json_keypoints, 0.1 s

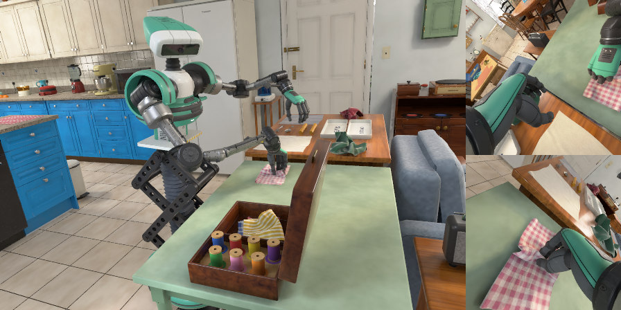R 455 45 16, 1 0 -100, -2 100 0, 0, tips 14 36 125, 21 50 125, 4 51 126, -13 47 122, -28 49 109. L 518 230 209, 0 0 -100, -87 50 0, 48, tips 15 -16 124, 21 -78 125, 4 -78 125, -13 -79 122, -27 -80 109. Base. Camera 812 -1269 564, -37 87 -32, 93 36 -9
{"right": {"points": [454.7, 45.6, 136.0, 455.7, 35.5, 16.0, 455.3, 55.5, 16.0], "thumb": [14.3, 35.9, 125.2], "index": [20.6, 49.7, 125.4], "middle": [3.9, 50.7, 125.8], "ring": [-12.9, 47.0, 121.8], "little": [-28.0, 48.9, 108.7]}, "left": {"points": [517.6, 229.7, 329.5, 488.3, 246.8, 209.5, 547.0, 213.1, 209.4], "thumb": [14.8, -15.6, 124.1], "index": [21.0, -78.2, 125.4], "middle": [4.0, -78.4, 125.4], "ring": [-12.8, -78.9, 121.8], "little": [-27.2, -80.4, 108.9]}, "base": [0.0, 0.0, 0.000]}

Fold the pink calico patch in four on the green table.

{"right": {"points": [454.4, 45.6, 147.0, 455.2, 35.4, 27.0, 454.8, 55.4, 27.0], "thumb": [16.5, 50.4, 121.0], "index": [20.3, 43.0, 122.8], "middle": [4.3, 47.1, 124.0], "ring": [-12.9, 47.5, 121.8], "little": [-27.9, 48.8, 108.7]}, "left": {"points": [518.1, 229.8, 329.2, 488.6, 247.0, 209.2, 547.5, 213.2, 209.1], "thumb": [14.9, -15.4, 124.1], "index": [20.9, -78.3, 125.4], "middle": [4.1, -78.5, 125.3], "ring": [-12.8, -79.0, 121.8], "little": [-27.2, -80.8, 108.8]}, "base": [0.0, -0.1, 0.000]}
